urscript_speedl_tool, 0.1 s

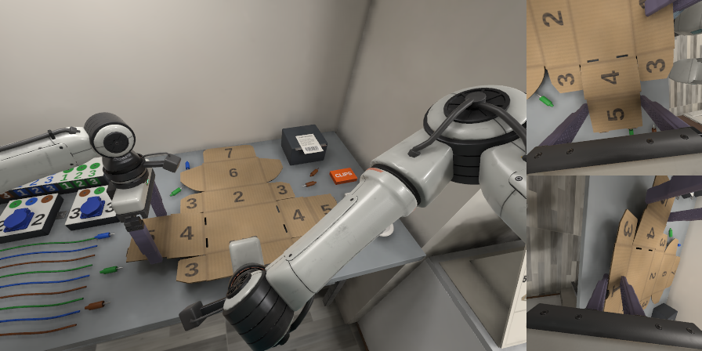R -38 502 222, -13 82 56, -19 -57 80, 28. L -244 494 291, 3 99 -12, 23 -12 -97, 121. Base. Camera 546, 0 72 70, 100 0 0

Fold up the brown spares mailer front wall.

speedl(in_tool([0.002, 0.004, -0.005, -0.03, -0.01, 0.03]), a=5) # right
rq_move(255) # right
speedl(in_tool([0.000, 0.000, 0.000, 0.00, 0.00, 0.00]), a=5) # left
rq_move(56) # left
set_base([0.000, 0.000, 0.00])
